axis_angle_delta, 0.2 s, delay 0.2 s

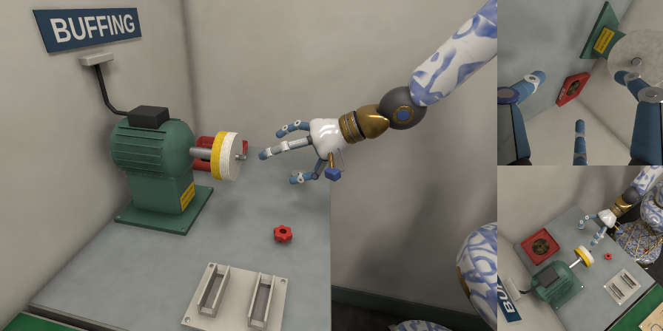R 600 -81 132, 83 -12 -55, 55 -8 83, 114, tips 0 -65 146, 56 33 147, -56 33 147. Base. Camera 535 461 427, 21 -83 -51, -97 -25 0

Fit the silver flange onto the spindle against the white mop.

position: -1.2 -4.1 -1.4; rotation: 0.17 0.96 -0.24 18.0; gripper: 11.5; thumb: 0.0 0.0 0.0; index: 0.0 0.0 0.0; middle: 0.0 0.0 0.0
base: 0.0 0.0 0.0
